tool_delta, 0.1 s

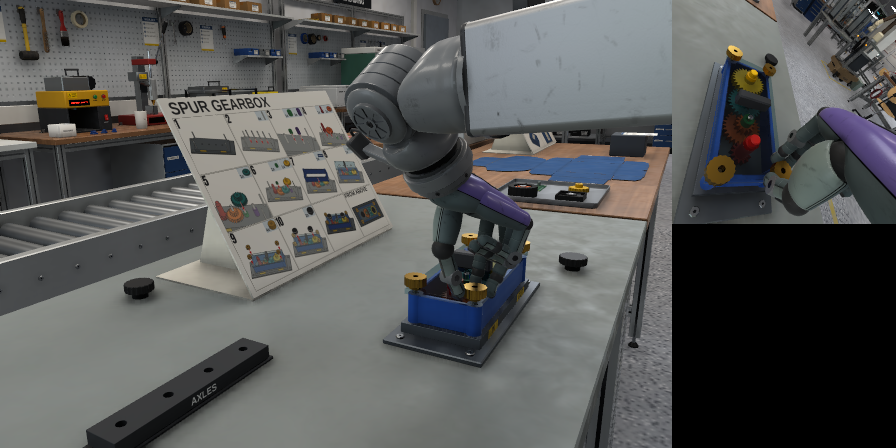R 142 215 556, 0 100 0, 89 0 46, 13, tips 20 32 121, 24 58 122, 6 63 123, -8 29 64, -17 31 56. Base. Camera 1137, -1 25 97, 100 2 0

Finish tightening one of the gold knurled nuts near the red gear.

R498499500501500505487t499518492i497491497m499486494r500499500l500500500 B500500500
